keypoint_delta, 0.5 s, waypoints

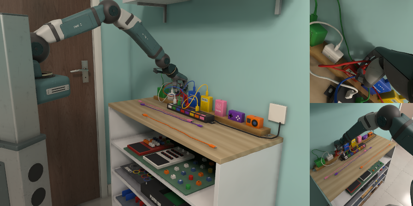R 148 300 1430, 13 99 8, 80 -15 57, 0, tips 17 36 107, 19 57 109, 7 45 63. Base. Camera 376, 0 24 97, 100 -1 0

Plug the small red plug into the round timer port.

R493485505498500499498500500t502513494i503486493m500501499 B500500500
